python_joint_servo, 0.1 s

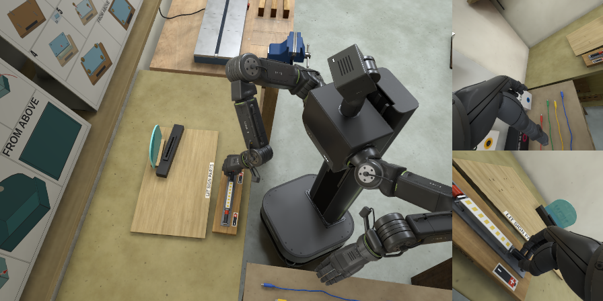R joints 125 10 -130 119 82 -76 129, 445 -72 54, -7 -13 -99, 88 -48 0, 8, tips 12 28 104, 20 49 105, 5 49 106, -9 36 47, -18 36 42. L joints 38 125 -14 115 120 -67 14, 363 412 314, 0 0 -100, -100 0 0, 81, tips 13 10 103, 18 -89 104, 3 -90 105, -11 -90 102, -24 -88 86. Torso joints 678. Camera 714 518 1267, -20 -49 -85, -92 39 -1
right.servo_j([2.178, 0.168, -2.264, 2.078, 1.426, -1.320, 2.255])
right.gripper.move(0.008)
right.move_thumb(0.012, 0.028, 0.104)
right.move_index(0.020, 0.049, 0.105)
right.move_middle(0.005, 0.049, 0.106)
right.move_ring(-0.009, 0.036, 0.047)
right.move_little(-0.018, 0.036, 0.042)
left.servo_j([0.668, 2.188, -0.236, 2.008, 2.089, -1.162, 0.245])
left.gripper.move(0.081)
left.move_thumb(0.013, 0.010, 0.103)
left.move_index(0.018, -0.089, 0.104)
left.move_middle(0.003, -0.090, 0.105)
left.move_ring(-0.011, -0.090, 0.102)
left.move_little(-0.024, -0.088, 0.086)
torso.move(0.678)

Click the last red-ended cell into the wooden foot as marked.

right.servo_j([2.172, 0.232, -2.279, 2.154, 1.300, -1.261, 2.380])
right.gripper.move(0.000)
right.move_thumb(0.014, 0.047, 0.096)
right.move_index(0.018, 0.039, 0.101)
right.move_middle(0.005, 0.038, 0.101)
left.servo_j([0.668, 2.189, -0.234, 2.008, 2.089, -1.162, 0.246])
